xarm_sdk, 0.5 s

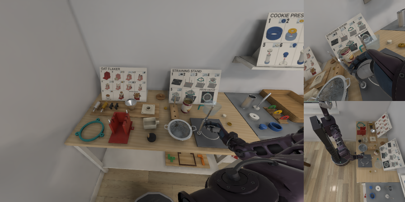R 324 -463 925, 77 54 -35, 55 -83 -7, 0, tips 13 36 103, 19 47 104, 5 43 103, -8 34 53, -18 33 48. Base. Head -23 42. Camera 126 -37 1438, 68 -29 -67, -39 -92 0
arm.set_servo_cartesian([324.4, -463.5, 924.8, -169.1, -69.1, 23.3])
arm.set_gripper_position(0)
arm.move_thumb(13.0, 35.7, 102.8)
arm.move_index(19.5, 46.6, 104.4)
arm.move_middle(5.0, 43.4, 103.3)
arm.move_ring(-8.0, 34.4, 52.9)
arm.move_little(-17.5, 33.5, 47.5)
base.move(0.0, 0.0, 0.0)
head.move(-23.1, 42.0)

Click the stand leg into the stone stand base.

arm.set_servo_cartesian([325.1, -462.9, 924.7, -169.1, -69.1, 23.4])
arm.set_gripper_position(249)
arm.move_thumb(12.9, 21.1, 104.6)
arm.move_index(19.7, 56.7, 105.4)
arm.move_middle(5.0, 56.6, 104.6)
arm.move_ring(-8.0, 34.4, 54.9)
arm.move_little(-17.6, 33.4, 49.2)
